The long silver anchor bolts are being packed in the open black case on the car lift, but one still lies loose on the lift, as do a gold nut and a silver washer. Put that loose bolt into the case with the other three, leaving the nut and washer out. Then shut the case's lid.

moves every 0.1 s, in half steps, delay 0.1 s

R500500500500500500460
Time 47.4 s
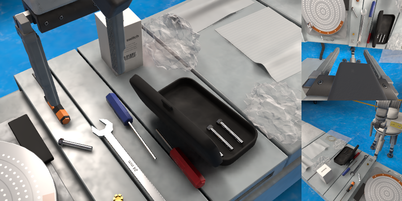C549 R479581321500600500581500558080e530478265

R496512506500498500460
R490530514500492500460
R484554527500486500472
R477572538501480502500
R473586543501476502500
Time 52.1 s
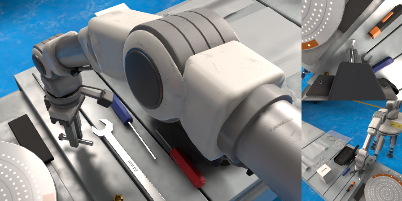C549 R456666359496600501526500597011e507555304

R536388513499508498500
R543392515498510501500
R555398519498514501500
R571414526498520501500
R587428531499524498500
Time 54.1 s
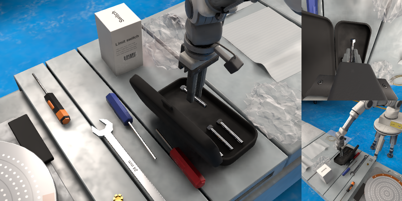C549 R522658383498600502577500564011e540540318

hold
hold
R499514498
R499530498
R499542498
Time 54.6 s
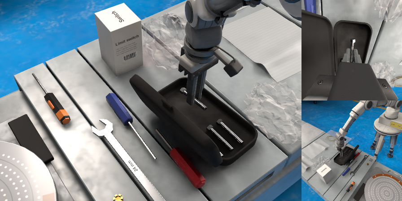C549 R522660383498600502577500564011e540541318

R499542498
R499536498
R500524500
hold
hold
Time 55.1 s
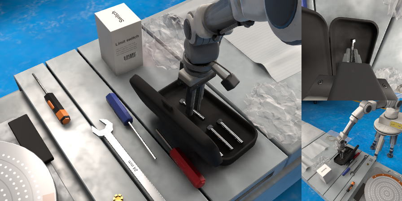C549 R522669382498600502577500564011e540549319

hold
R500500500500500500515
hold
hold
hold
R499488498
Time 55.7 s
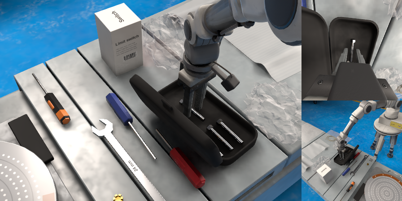C549 R522669382498600503577500564026e540549319

R496464495
R491432493
R488408489
R488392485
R488386483
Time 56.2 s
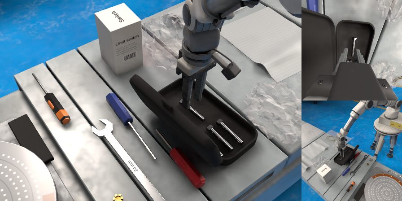C549 R521657381498600503577500564026e539537317

R479386478
R470392468
R456408452
R443434433
R430462421
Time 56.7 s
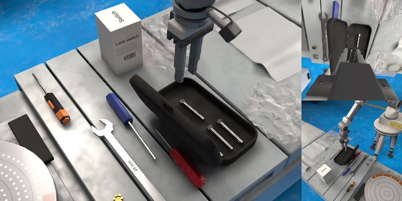C549 R515630374498600503577500564026e537514307

R423482414
R427508418
R436534427
R457560449
R481580475
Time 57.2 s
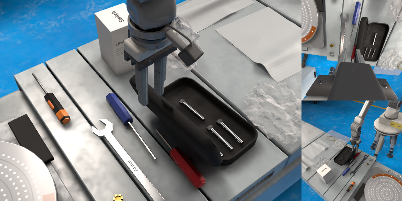C549 R497627354498600503577500564026e527505297

R508570504
R529536524
R543502538
R549488542
R554486547
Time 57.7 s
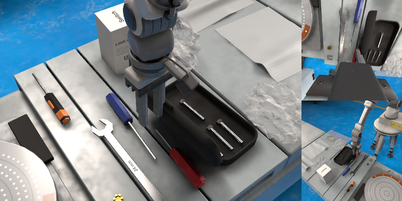C549 R499639355498600503577500564026e526512302

R560488551
R563496552
R563506552
R562520550
R560534549
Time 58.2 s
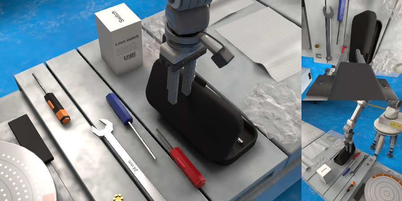C549 R514638367498600502577500564026e536515308

R554546545
R545556539
R539558533
R528556524
R518548515
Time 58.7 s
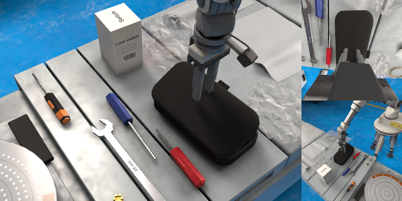C549 R527649378498600502577500564026e544528315

R510540509
R506524506
R503512503
hold
hold
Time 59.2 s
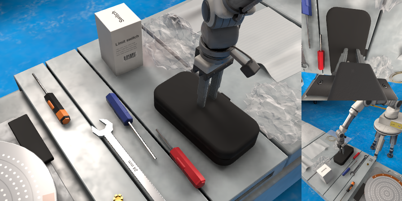C549 R530657380498600502577500564026e545536318

R503486497500500500540
R506466494500500500540
R509438488501500502540
R510424486500500500530
R511414483
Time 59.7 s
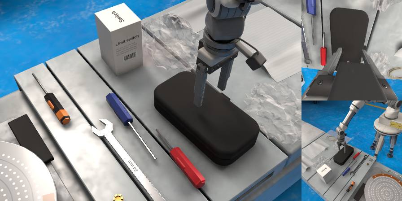C549 R531651379498600503577500564064e546530316

R511416483
R510430486
R507450489
R504474494
hold
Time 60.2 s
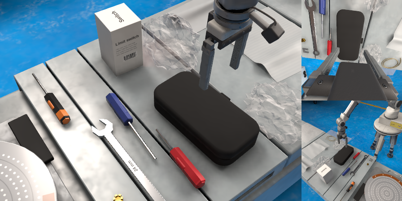C549 R533632375498600503577500564080e548514310

R500500500
hold
hold
hold
hold
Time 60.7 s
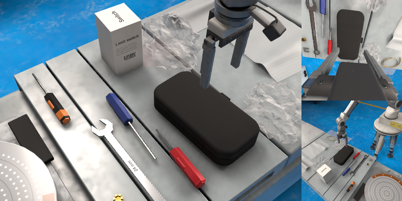C549 R533632375498600502577500564080e548514309

hold
hold
hold
hold
hold
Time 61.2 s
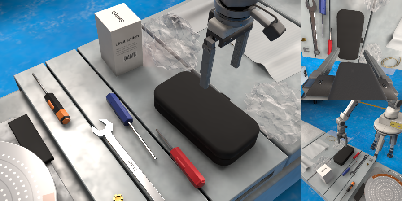C549 R533632375498600502577500564080e548514309

done
